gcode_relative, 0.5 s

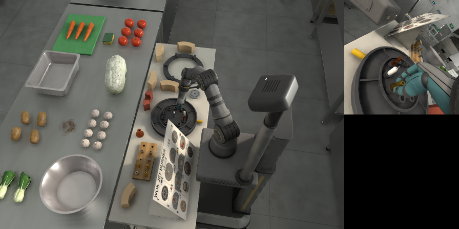R 317 -267 63, 0 0 -100, 29 96 0, 7, tips 12 29 105, 18 51 105, 3 47 105. Base. Camera 181 781 1560, 10 -55 -83, -99 -16 -1

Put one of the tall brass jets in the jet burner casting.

G91 G1 X0.8 Y1.3 Z16.4 A0.1 B0.0 C0.5 S23.9
M100 (thumb) -0.3 -10.6 -0.1
M100 (index) 0.0 10.2 0.3
M100 (middle) -0.1 11.4 0.2
